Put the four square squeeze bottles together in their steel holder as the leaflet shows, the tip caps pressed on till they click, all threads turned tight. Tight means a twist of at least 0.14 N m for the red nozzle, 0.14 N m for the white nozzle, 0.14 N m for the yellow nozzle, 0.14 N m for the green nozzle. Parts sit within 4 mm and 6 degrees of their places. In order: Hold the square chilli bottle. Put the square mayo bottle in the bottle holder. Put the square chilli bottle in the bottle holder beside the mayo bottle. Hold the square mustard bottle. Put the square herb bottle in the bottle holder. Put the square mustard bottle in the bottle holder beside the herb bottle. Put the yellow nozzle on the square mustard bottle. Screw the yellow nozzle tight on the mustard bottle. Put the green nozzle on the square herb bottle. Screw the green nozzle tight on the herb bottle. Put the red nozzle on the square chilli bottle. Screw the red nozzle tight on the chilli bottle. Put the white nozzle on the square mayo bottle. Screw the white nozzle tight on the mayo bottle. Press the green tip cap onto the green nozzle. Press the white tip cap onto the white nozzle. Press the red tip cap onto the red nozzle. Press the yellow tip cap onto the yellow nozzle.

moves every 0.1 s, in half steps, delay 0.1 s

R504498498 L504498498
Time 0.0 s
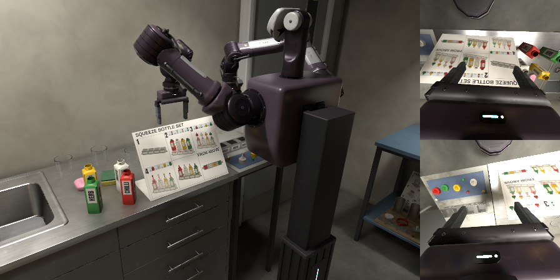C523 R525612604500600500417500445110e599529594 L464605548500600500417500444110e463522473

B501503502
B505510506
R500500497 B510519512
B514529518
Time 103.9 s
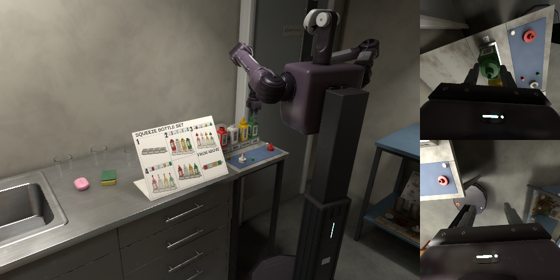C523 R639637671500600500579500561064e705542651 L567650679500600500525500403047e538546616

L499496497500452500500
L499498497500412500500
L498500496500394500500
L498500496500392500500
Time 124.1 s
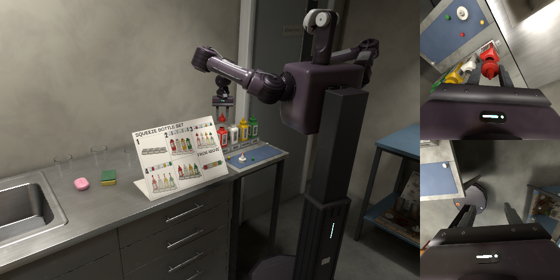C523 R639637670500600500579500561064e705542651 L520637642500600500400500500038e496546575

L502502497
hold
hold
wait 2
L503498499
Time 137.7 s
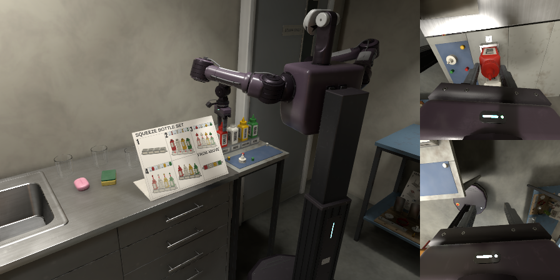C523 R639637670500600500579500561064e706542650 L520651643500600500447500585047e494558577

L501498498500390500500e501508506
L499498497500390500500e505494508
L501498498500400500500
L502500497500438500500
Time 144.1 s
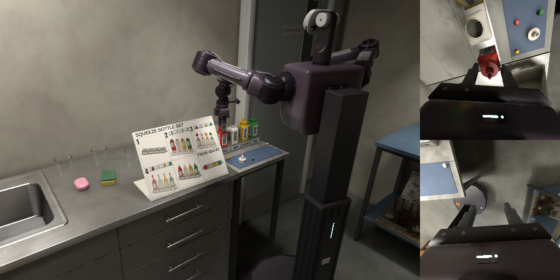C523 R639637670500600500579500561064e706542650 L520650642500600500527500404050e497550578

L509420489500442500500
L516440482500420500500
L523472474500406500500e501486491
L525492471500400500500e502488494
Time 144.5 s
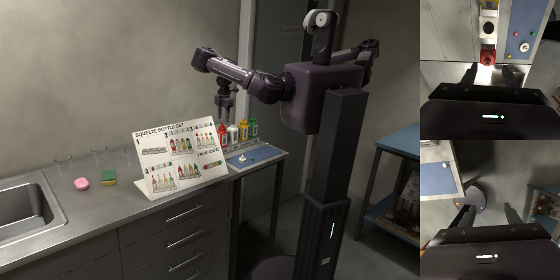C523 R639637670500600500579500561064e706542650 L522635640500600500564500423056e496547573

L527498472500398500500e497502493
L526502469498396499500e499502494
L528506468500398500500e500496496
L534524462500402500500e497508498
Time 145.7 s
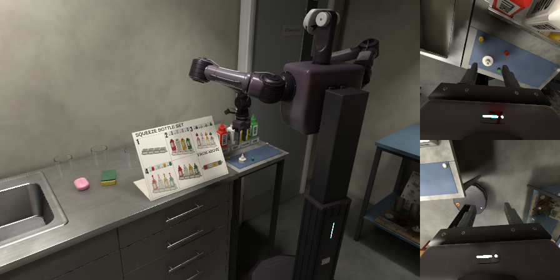C523 R639637670500600500579500561064e705542651 L544661617500600499556501583056e493559575

L507532488500488500500
L504524493
L502516497
L501508498
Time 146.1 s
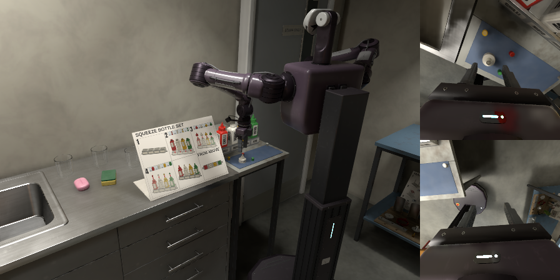C523 R639637670500600500579500561064e705542651 L547668614500600500547500588056e494563577

L501504498
hold
hold
hold
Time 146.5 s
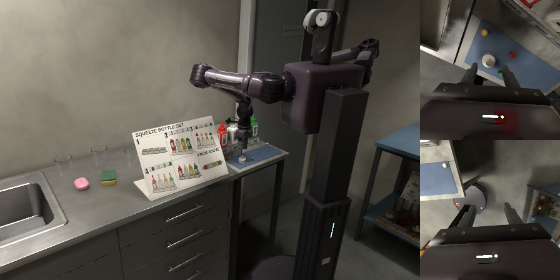C523 R639637670500600500579500561064e705542651 L547670614500600500547500588056e494564578

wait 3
L500516496
L500534493
L501548491
L503554492e500546504
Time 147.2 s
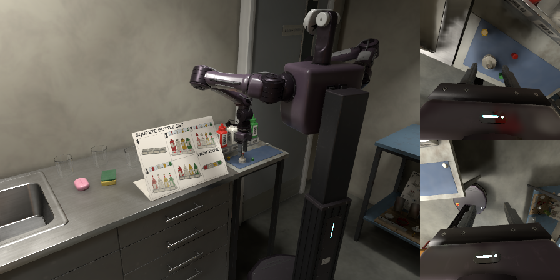C523 R639637670500600500579500561064e705542651 L547675613500600500547500588056e494566578

L500546496e498544499
L499532497502498501500
L501516498
hold
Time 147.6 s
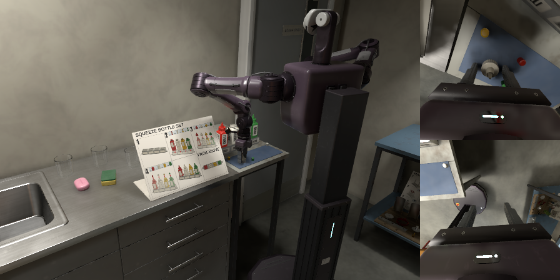C523 R639637670500600500579500561064e705542651 L547684613500600500547500588056e494574579

hold
hold
L499498497500500500472
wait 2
L501500498
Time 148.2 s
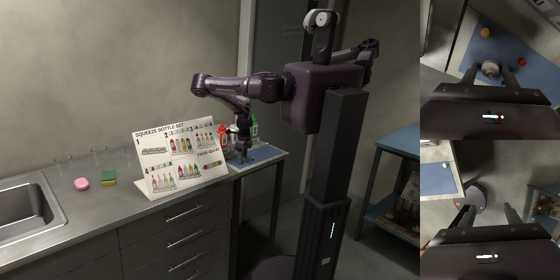C523 R639637670500600500579500561064e705542651 L547684613500600500547500588052e494574579

hold
hold
hold
hold
L498482506500494500500
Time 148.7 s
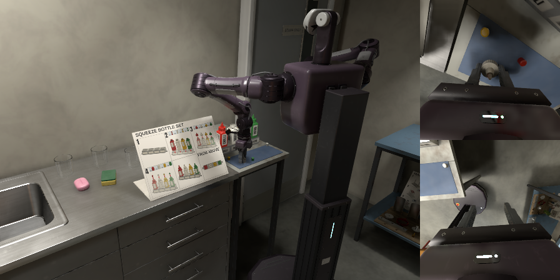C523 R639637670500600500579500561064e705542651 L547684613500600500547500588038e494575579

L497460517500484500500
L492432531500472500500
L488408545500462500500
L485396550500456500500e503448502
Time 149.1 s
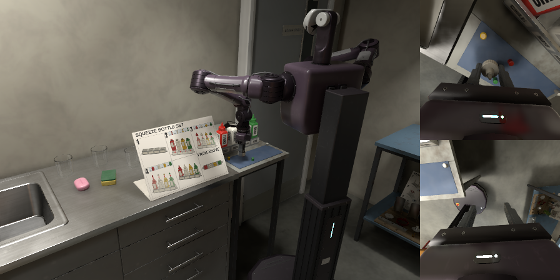C523 R639637670500600500579500561064e705542651 L545673618500600500532500595038e494571578

L487392551500454500500e505444503
L487392551500454500500e515426510
L487394551498454499500e523414512
L486396555498444499500e530420516
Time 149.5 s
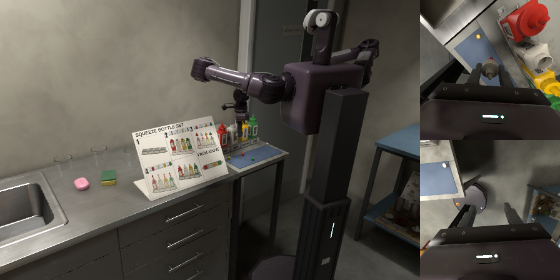C523 R639637670500600500579500561064e705542651 L542650630500600501497499600038e495558578

L486410555499434502500e533430519
L485442557499418502500e531454526
L485472554500404500500e523486531
L485492550500406500500e522492533
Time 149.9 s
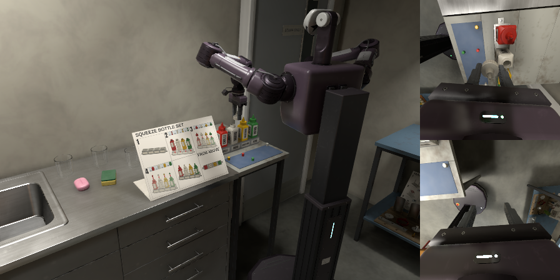C523 R639637670500600500579500561064e705542651 L539633643500600500444500583038e501543582

L488500542502414501500e521492530
L490502534502426501500e516502527
L493504526500440500500
L495510518500456500500
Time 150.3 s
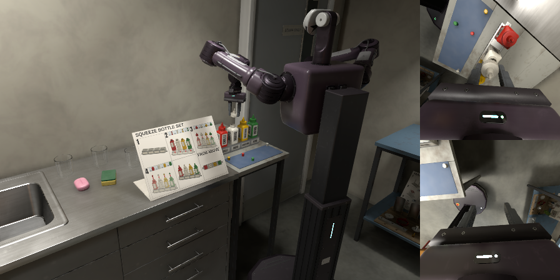C523 R639638671500600500579500561064e705542651 L536633652500600500406500535038e505542587

L497516512502472501500
L497518505502484501500
L497514501
L499510497
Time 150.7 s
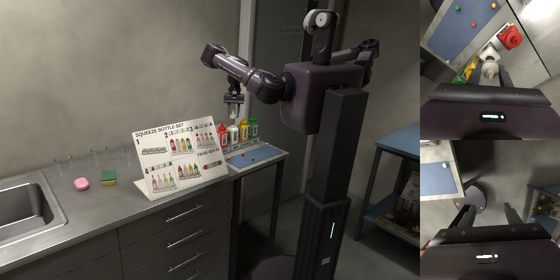C523 R639637670500600500579500561064e706542650 L536637655500600500401500517038e506545590

L500504496
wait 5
L499500497
hold
hold
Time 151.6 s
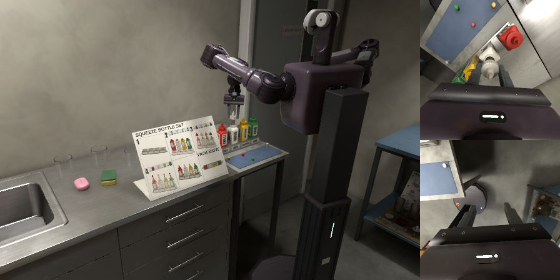C523 R639637670500600500579500561064e706542650 L536638655500600500401500517038e505546591

hold
L500516496
L500532496
L499538497
L501532498
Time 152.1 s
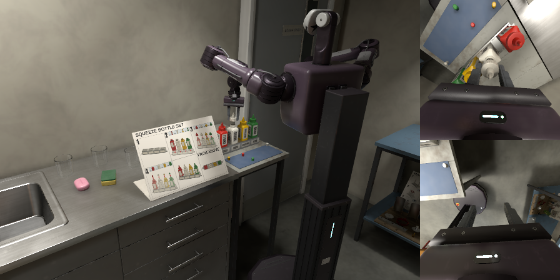C523 R639637670500600500579500561064e706542650 L536642655499600500401500517038e505548591

L501524498501500498500
L502516497e505504508
L500514496
L500518496
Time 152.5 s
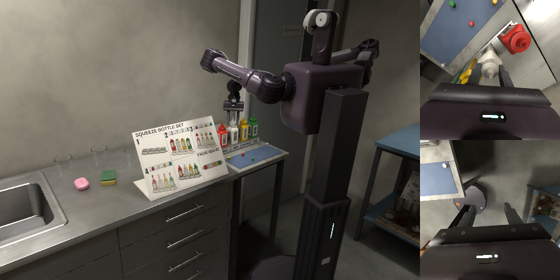C523 R639637670500600500579500561064e706542650 L536647655500600500401500517038e505550593

hold
hold
L498510496
hold
